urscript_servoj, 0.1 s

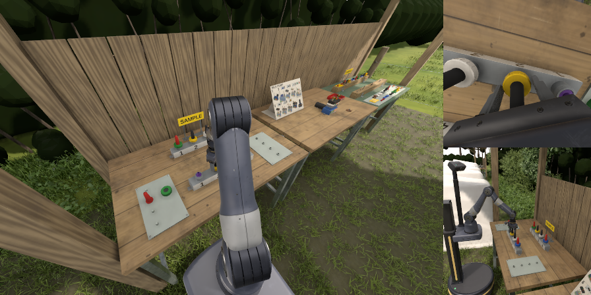R joints 21 42 85 0 52 128, 498 -171 939, 0 0 -100, -52 86 0, 63. Torso joints 546. Base. Camera 11 107 1579, 62 -41 -67, -55 -84 0
servoj([0.3715, 0.7344, 1.4919, -0.0022, 0.9160, 2.2298])
rq_move(109)
set_torso([0.546])
set_base([0.000, 0.000, 0.0000])

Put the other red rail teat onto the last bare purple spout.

servoj([0.3715, 0.7342, 1.4908, -0.0024, 0.9165, 2.2362])
rq_move(93)
set_base([0.000, 0.000, 0.0001])
